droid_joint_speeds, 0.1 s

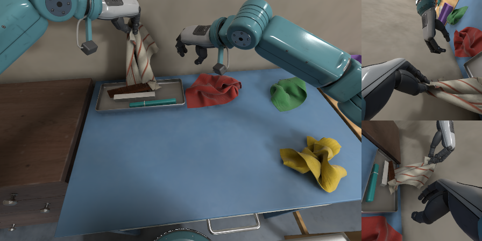R joints 80 34 -64 98 50 -54 5, 645 -84 947, 43 2 -90, 57 77 29, 36, tips 15 21 124, 21 72 125, 4 72 126. L joints 88 31 -61 91 58 -52 -16, 681 81 1025, 60 0 -80, -38 88 -28, 0, tips 16 -40 125, 25 -49 125, 4 -45 125. Torso joints 218. Base. Head -6 54. Camera 178 -7 1262, 58 -6 -81, -10 -99 0

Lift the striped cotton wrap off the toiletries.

[-0.03, 0.04, 0.00, 0.01, 0.04, 0.02, -0.02, 0.62, 0.000, 0.000, 0.000, 0.000, 0.000, 0.000, 0.000, 0.000, 0.000, 0.04, -0.03, 0.01, -0.03, 0.01, -0.02, -0.01, 1.00, 0.000, 0.000, 0.000, 0.000, 0.000, 0.000, 0.000, 0.000, 0.000, -0.001, 0.000, 0.000, 0.00, 0.00, 0.00]
